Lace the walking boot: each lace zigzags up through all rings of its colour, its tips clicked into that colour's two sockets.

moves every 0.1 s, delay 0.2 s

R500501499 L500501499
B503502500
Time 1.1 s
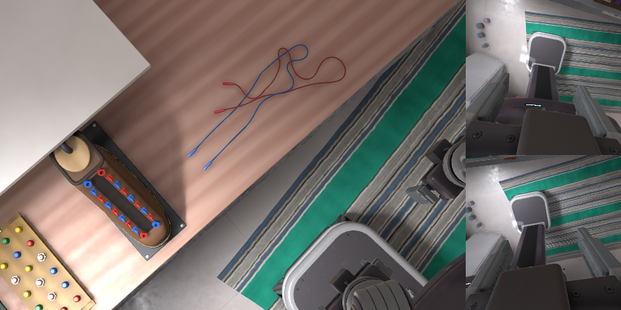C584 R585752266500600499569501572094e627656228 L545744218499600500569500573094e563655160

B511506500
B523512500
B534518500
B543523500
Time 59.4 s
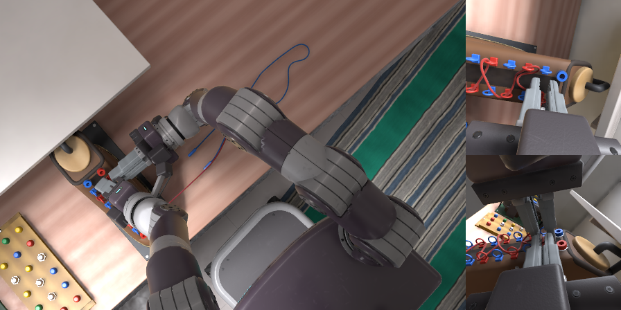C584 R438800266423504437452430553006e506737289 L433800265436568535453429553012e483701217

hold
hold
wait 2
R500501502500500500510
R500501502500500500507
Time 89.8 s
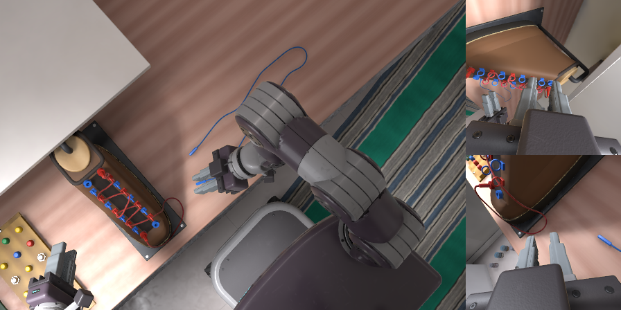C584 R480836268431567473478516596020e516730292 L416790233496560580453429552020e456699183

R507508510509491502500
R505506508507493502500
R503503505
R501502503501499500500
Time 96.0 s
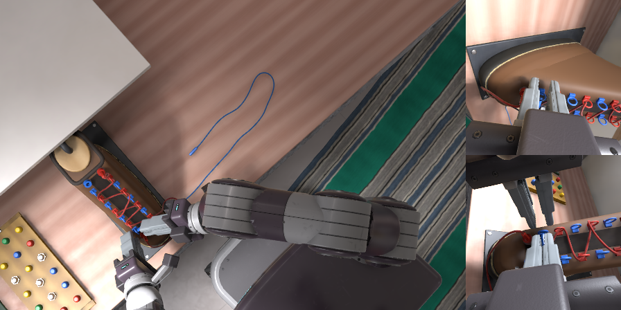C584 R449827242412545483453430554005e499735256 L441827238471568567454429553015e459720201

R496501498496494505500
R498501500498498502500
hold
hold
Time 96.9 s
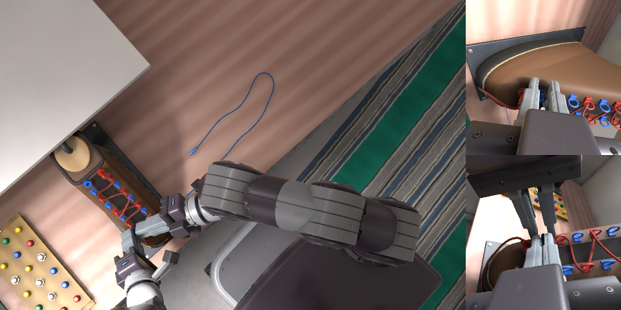C584 R447827240412536470453430554005e499739261 L441828239471568567454429553015e459721202

hold
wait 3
R500501502500500500510
R500501502500500500508
hold
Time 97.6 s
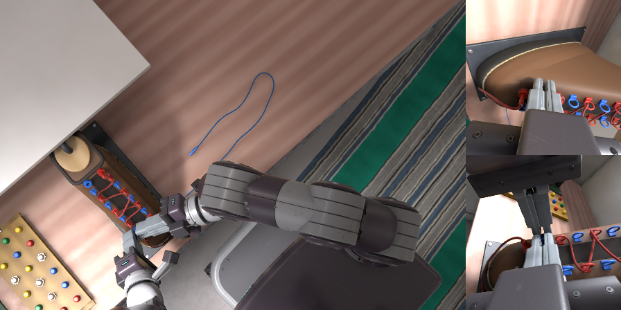C584 R447827240412536470453430553005e499739261 L441828239471568567453429553005e459721202

L500501502
R501501501 L499501501
R503499500 L497501499
R504497499 L496500496
R505495497 L494499493
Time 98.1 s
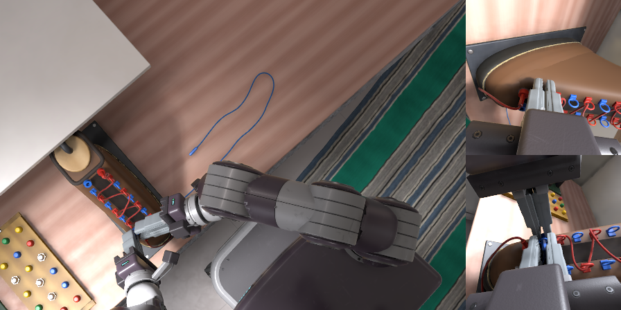C584 R448827240412536470453430553013e499738261 L441828239471568567454429553005e459721201

R505493496499499501500 L494497493500501499500
R502492494498497502500 L497495495503504496500
R498493493497495503500 L500494497506508493500
R495494492497495504500 L501493498508511492500
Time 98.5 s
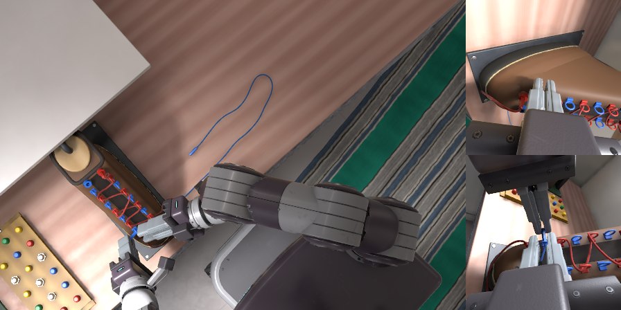C584 R449824239412536470453430553013e500736260 L439827236472568567454429553005e457720198

R493496493497496504500 L502494499507511492500
R490500495 L501498500
R491503497
R496503500 L500502502500500500500
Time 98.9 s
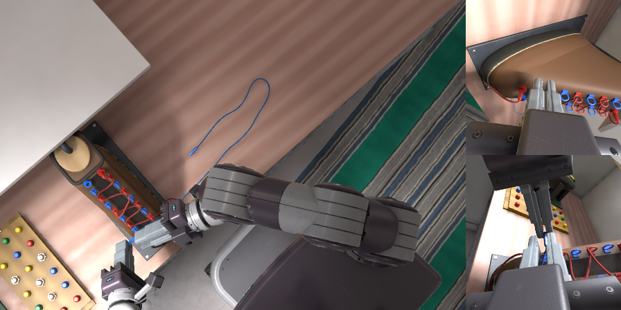C584 R447821234412529462454429553013e499737259 L439824233490564577453429553005e450719189

hold
hold
hold
R499501502500499500487
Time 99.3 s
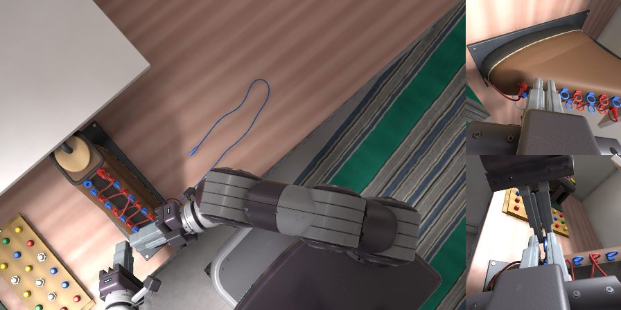C584 R445822234412529462454429553013e499737258 L439824233490563577453429553005e450720189

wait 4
R500502501
hold
hold
L500501503500500500510
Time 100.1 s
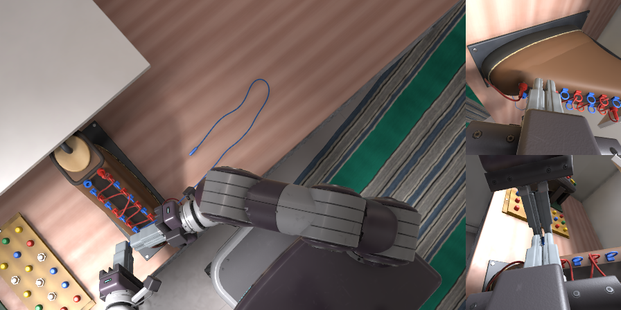C584 R445822234412529462453429553005e499737258 L439824233490563577453429553005e450720189

hold
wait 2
R500501503 L501501502
R502501504499500501500 L502501503499498501500
R504501505498498502500 L504500504497496503500
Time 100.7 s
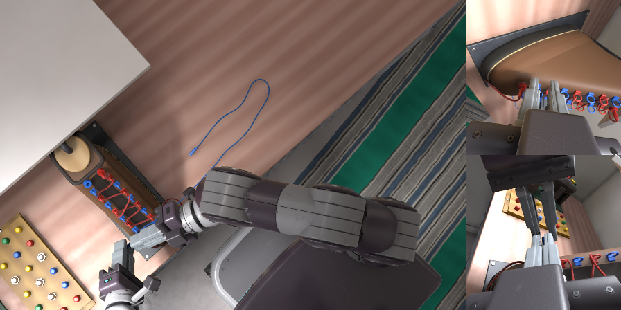C584 R445822234413529461453429553005e499737259 L439824234490563577453429553015e450720190

R507500507497497502500 L506499506495494505500
R509500509497496503500 L507498508494491507500
R511500511497495504500 L509497509493489508500
R513499512496494505500 L509497509491488509500
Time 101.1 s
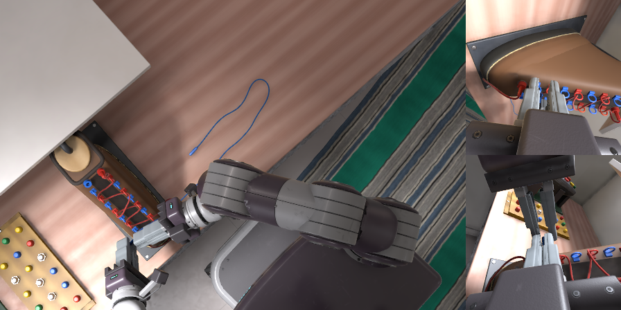C584 R448821236413525457453430554005e500739263 L441823235479567572453429552015e457717195

R514499513495493505500e503508519 L509497510490488510500
R514500514495493505500e504508520 L509497510491487510500
R513500515496494504500e506508518 L509497510491487510500
R512500515496494504500e506507517 L508497510492488510500
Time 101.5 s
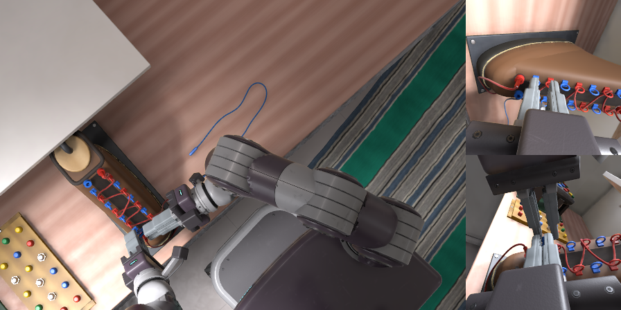C584 R453820240416517449453430554005e501743271 L445821239461570559454429553015e468713203

R512501515497494504500 L507498510493489508500
R510501515497496504500 L506499510494491507500
R508502514498497502500 L503500510496493505500
R505504514499498501500 L501503508497496503500
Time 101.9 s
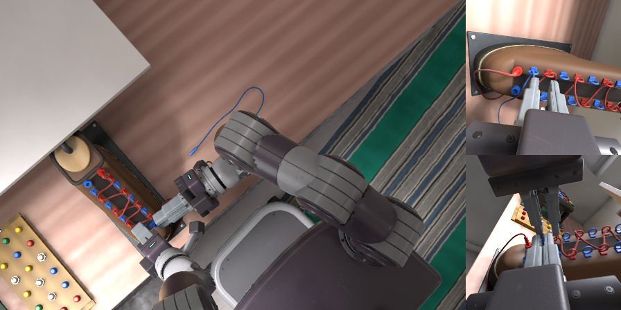C584 R458820246420509441453430553005e505747282 L449819243444570544454429553015e483712213

R500506515 L499504508
R494508515 L497505508
R491509513 L495506507
R490508510 L495505507
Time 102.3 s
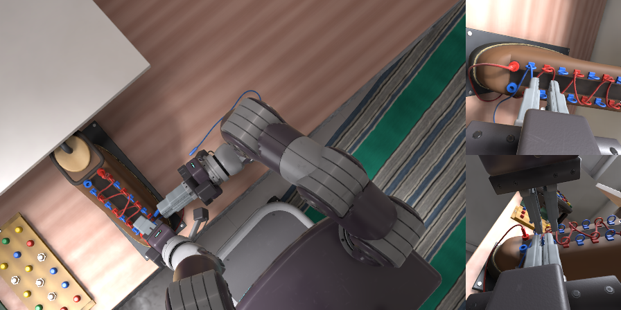C584 R459822252421507439453430553005e508751288 L449820246439569539454429553015e487713219

R491505506 L497505506
R492502501 L498504505
R493500497 L499503504
R493499494 L500503503
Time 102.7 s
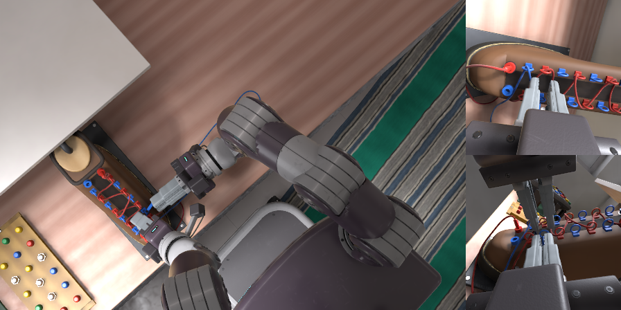C584 R455823254421507439453430553005e507753288 L447822248439569539454429553015e486715220

R494499492 L500502503
R495499493 L500502503
hold
hold
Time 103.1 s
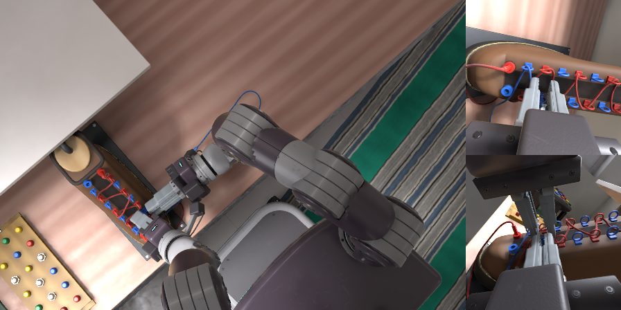C584 R453822251421507440453430553005e505752285 L447822249439569539454429553015e486715220

hold
L500501502500499500485
hold
L500501502500500500500
hold
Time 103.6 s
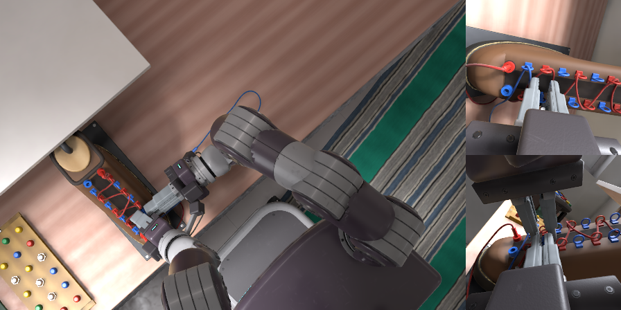C584 R452822250421507440453430553005e505751284 L447822249439569539453429553013e486716220

hold
hold
R500502501499500500511
hold
R500501502
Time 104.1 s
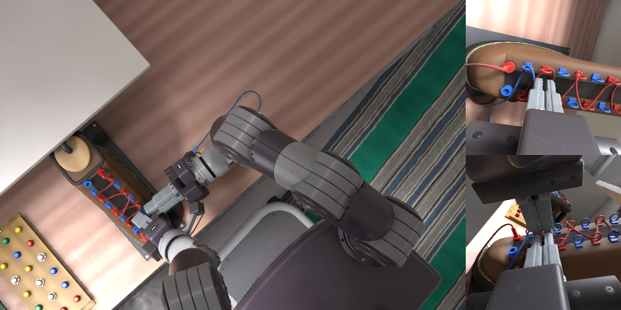C584 R453822250420507440453430554016e505752284 L447822249439569539453429553005e486715220

hold
R501500501 L500501501499499501500
R502499500 L499500498498497502500
R504497499 L498499496497495503500
R505495498 L497497493496494504500
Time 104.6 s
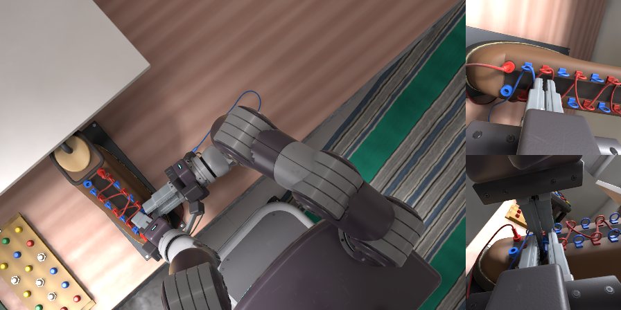C584 R453822250420507440453430554016e505751284 L447822249438569538453429553005e487716221

R504494497 L496496492497495504500
R501494496501501499500 L495495493500499501500
R497495494503503497500 L495495494503504497500
R493495493504505496500 L494496495507509493500
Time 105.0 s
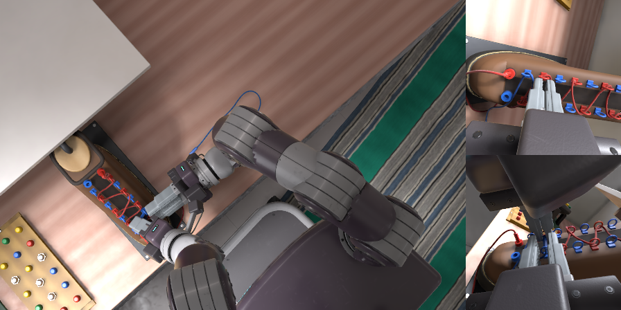C584 R455819248420507440453430554016e505747283 L446820245432567531453429552005e487714221

R491496493503506495500 L494496495508512491500
R491497494503505496500 L495497497508512491500
R491499495502504497500 L497498499506509493500
R490501496 L500499501502505496500
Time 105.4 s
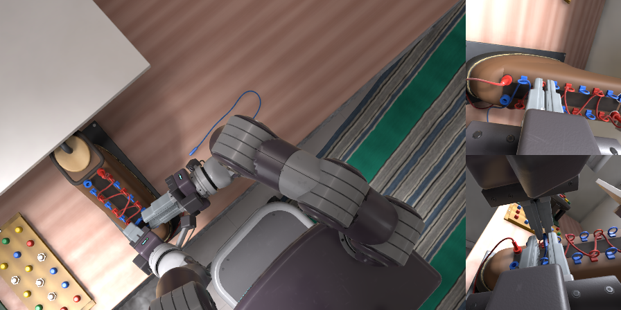C584 R452817245417515447453430554016e503740276 L443818242444569545453428552005e479710209

R491503497
R495503499 L500501503500500500500
hold
hold
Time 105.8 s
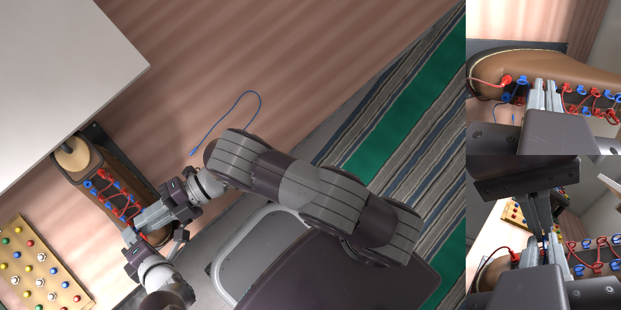C584 R448817242416517449453430554016e502740273 L442817241451570551453429552005e478710206

R500500502 L500502501
R500500502501501499500
hold
hold
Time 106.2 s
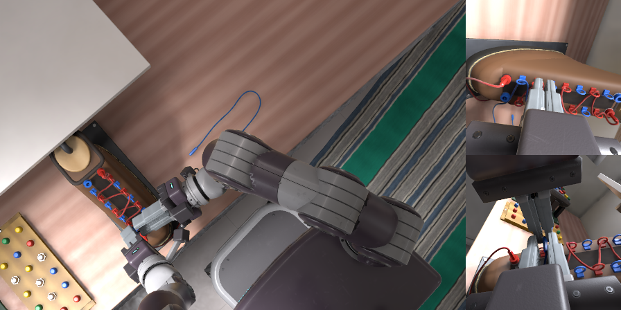C584 R448816242416517449453430554016e502739273 L442817241450570551453429552005e477710206

hold
R500501502500500500484
hold
hold
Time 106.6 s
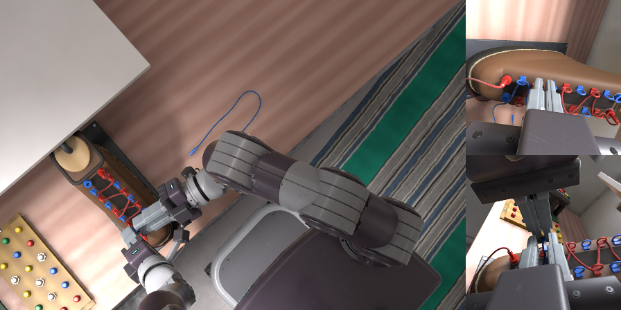C584 R448816242415518450453430554016e502739272 L442817241450570551453429552005e477710206

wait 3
L500502502499500500510
hold
hold
R500502502 L500501502500500500500
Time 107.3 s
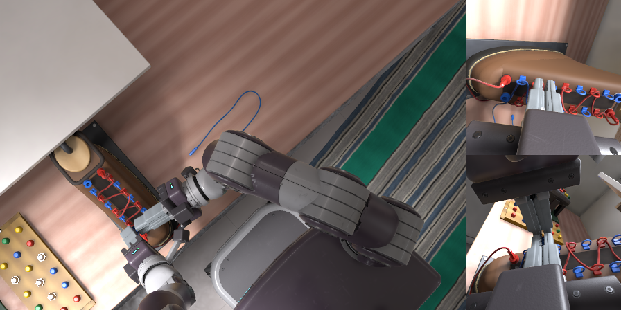C584 R448816242415518450453430554005e502738272 L442817241450570551453429552015e477710206

R500502502500501499500 L500501503501501499500
R499501503502503498500 L498501503502502498500
R498500505504506496500 L496501503503504497500
R498500506505508494500 L494501503504507495500
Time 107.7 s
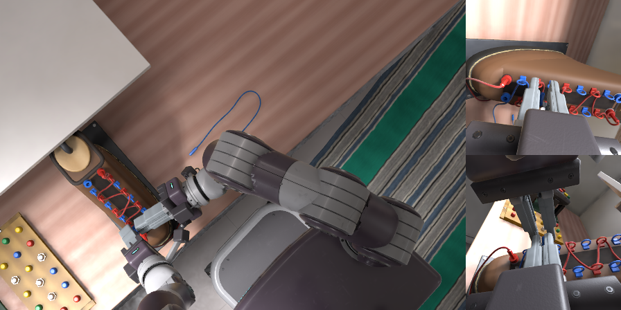C584 R448816243415519451453430554005e502737272 L442817241452570552453429552015e476710205

R498501508506510492500 L492500504505508494500
R497501509507511491500 L491500505506509494500
R497501510506510493500 L491501505505508494500
R498501510505508495500 L492502505504506496500
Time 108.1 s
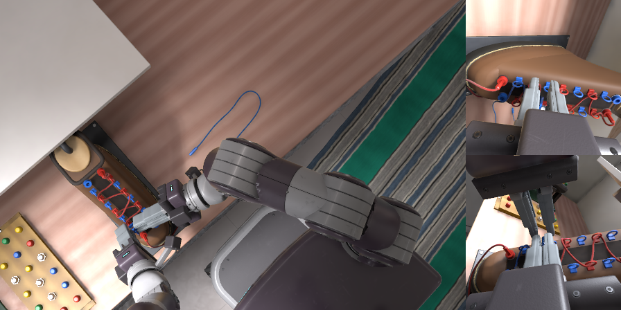C584 R447816245412531464453430554005e503729266 L439817242462569561453429552015e469710200

R497503508503505496500 L494504507502503498500
R494505506 L496506509
R492507504500499500500 L498507509
R491506500499498502500 L500506507
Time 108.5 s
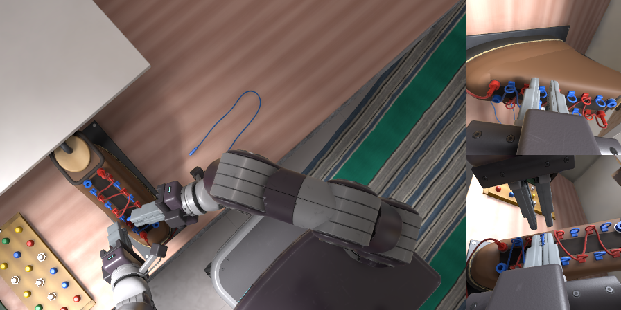C584 R446816248412540475453430554005e504726263 L436817244470568567453429552015e464712200

R492503497498497502500 L500504506500501500500
R493502497498497503500 L501503504
R495502498498497502500 L501503503
L501502503
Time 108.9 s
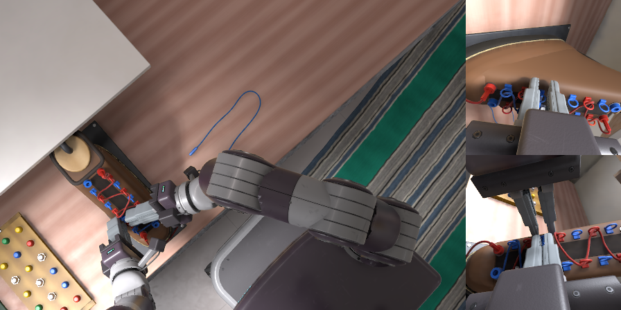C584 R442818247412537472453430553005e502730264 L435819246471568567453429552015e464713201

hold
hold
hold
L501502502500500500493
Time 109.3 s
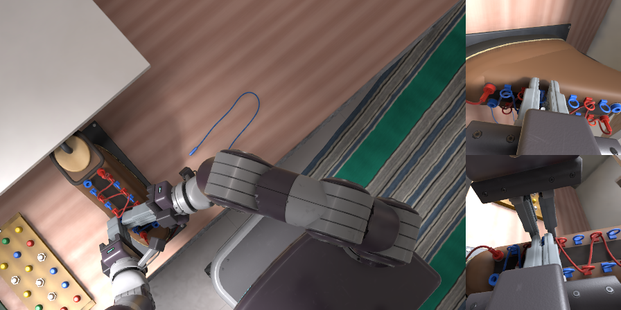C584 R441818246412536469453430554005e502730264 L435819246471568567453429552015e464713202

L501502502500500500493
hold
L500501503500500500495
hold
hold
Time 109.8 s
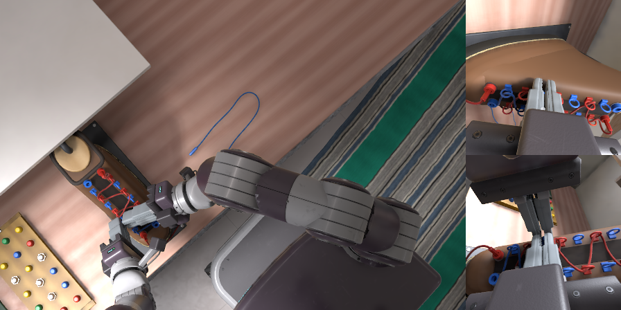C584 R442818246412536469453430554005e502730264 L436819246471568567453428552006e464714202

hold
hold
R500501501499500500511
hold
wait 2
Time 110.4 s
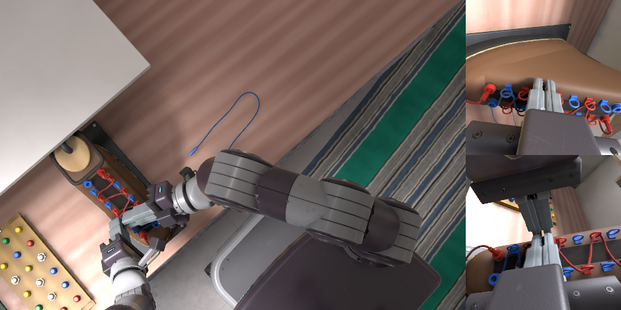C584 R441818246412535469453430554016e502730264 L436819246471568567453429552005e464714202

R501500502 L498502501
R503498501 L495502499
R505496499 L493502496
R506495497 L491501494499500500500
R503494495500499501500 L493498493499499500500
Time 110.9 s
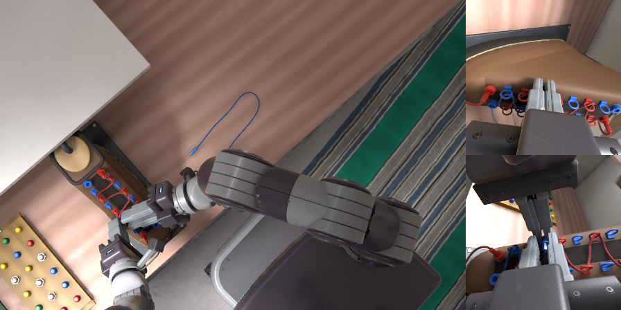C584 R442817246412535469453430554016e502729264 L435819245471568567453428552005e463714201

R500493495498497503500 L497494493498498502500
R497494495497495504500 L501490494497497503500
R495495495497495504500 L504489495497496503500
R493498495497496503500 L504492497497496502500
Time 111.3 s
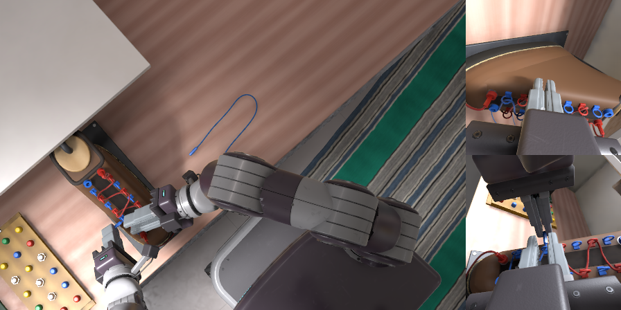C584 R444814243412534467453430554016e503727263 L432818242469569566453429552005e462712198

R490502496 L502497499
R491504498
R495503500
hold
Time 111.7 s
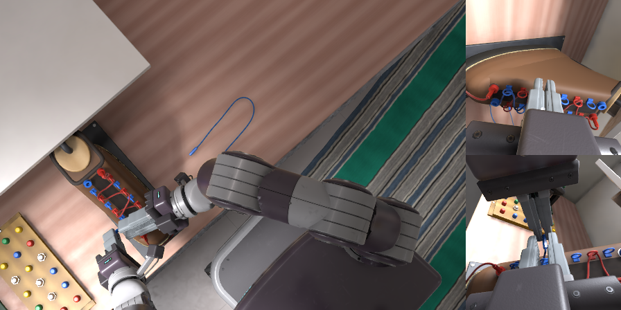C584 R441812241412528461454430554016e502729263 L434814239464570562453429553005e468708197

hold
hold
hold
R499502502500500500484
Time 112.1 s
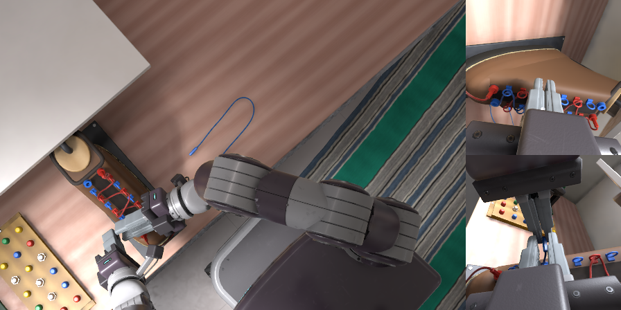C584 R439813240412528461454430554016e501730263 L433814239464570562453429553005e468708197

hold
hold
hold
hold
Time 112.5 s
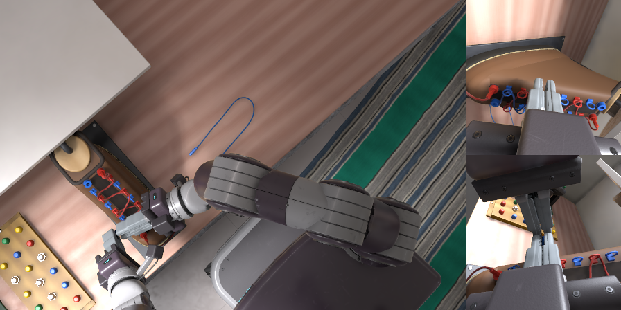C584 R439813240412528461454430554005e501730263 L433814239464570562453429553005e468708197

hold
L500502502500500500510
hold
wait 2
R503500503499499501500 L502500504499499501500
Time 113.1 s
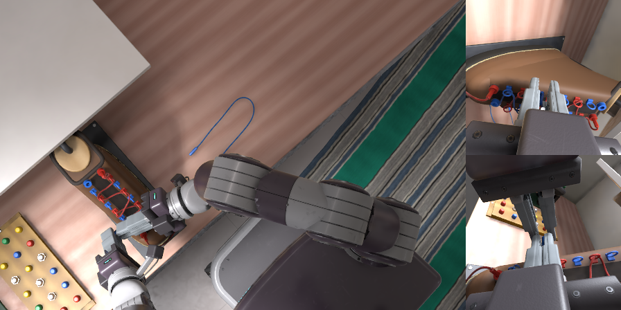C584 R439813240412529461453430554005e501730263 L433814239464570562453429553015e468708197

R508500507498497502500 L505499507498497503500
R514499513496495504500 L510498511496494505500
R520498518494492506500 L514496515494491507500
R524498522493490508500e505505513 L516495518492490508500e527492519
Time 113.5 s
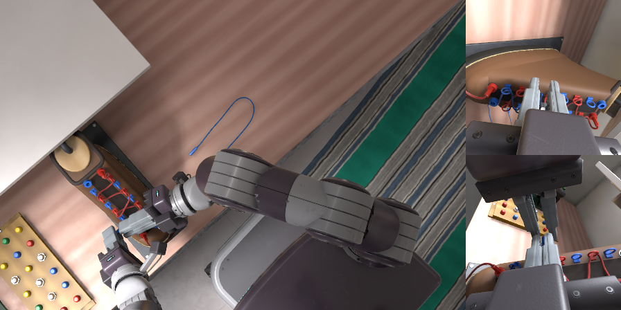C584 R441812242413526458453430554005e502730265 L435813241460570560453429552015e470707198

R524498525493489508500e509514534 L517495519492489509500e513494510
R521500525494490507500 L513496518493490508500
R515503523495493505500 L509499516495492506500
R506505520497496504500 L504502512497495504500
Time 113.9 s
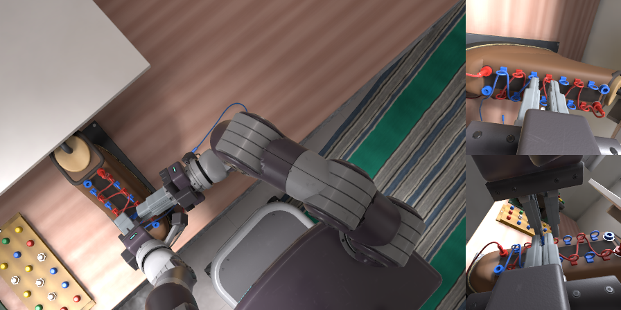C584 R451811251418513445453430554005e506736279 L442811248445570546454429553015e482705207

R499508518 L499504509
R493509515 L496506507499499500500
R490508513 L495506507
R491506509 L496505507
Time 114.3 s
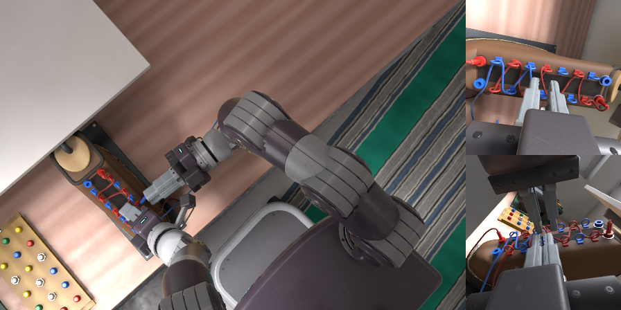C584 R453813259420507440454430554005e509743289 L443811253439569539454429553015e486707215

R493504505 L497504506
R493502500 L499503505
R492500495 L500503504
R493499493 L500503504
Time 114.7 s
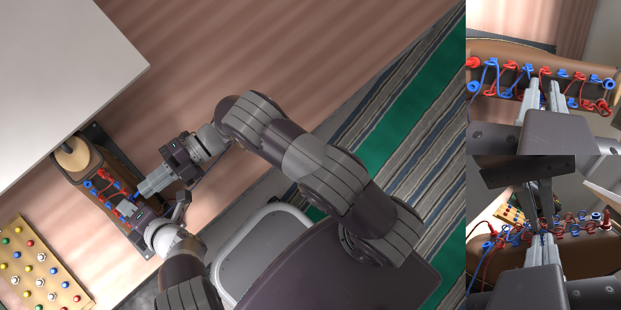C584 R450814261420507440454430554005e508745290 L441813255439569539454429553015e485708216

R494499492
R496500494
R498500499
hold
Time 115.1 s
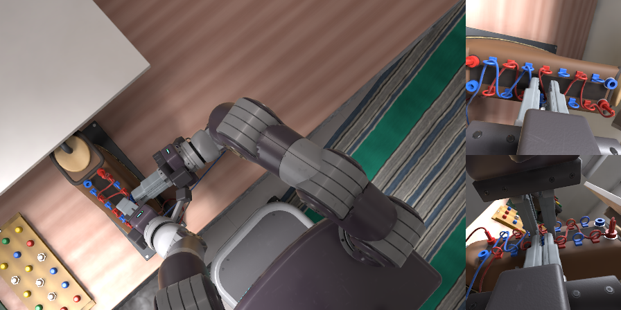C584 R447813257420507440454430554005e506744286 L441813255439569539454429553015e485709217

hold
hold
L500501502500500500493
L500501502500500500493
hold
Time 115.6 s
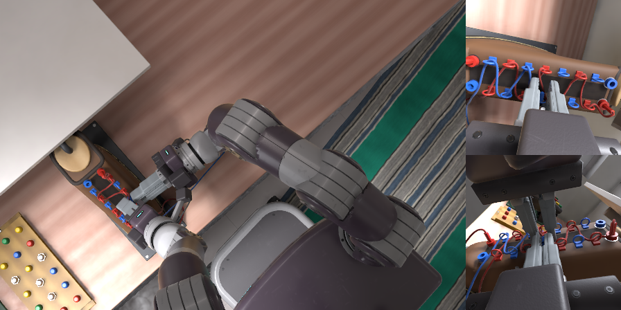C584 R446813257420507440454430554005e506744286 L441813255439569539454429553015e485709217

L500502502500500500495
hold
hold
hold
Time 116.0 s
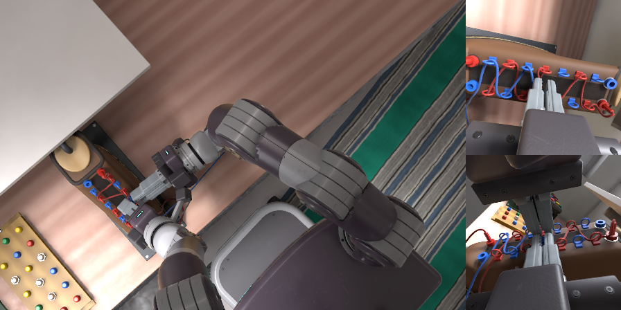C584 R446813257420507440454430554005e506744286 L441813255439569539454429553006e485709217

hold
R500501501499499500511
hold
R500502502500500500500
R499501502
R500500501 L500501501499499501500
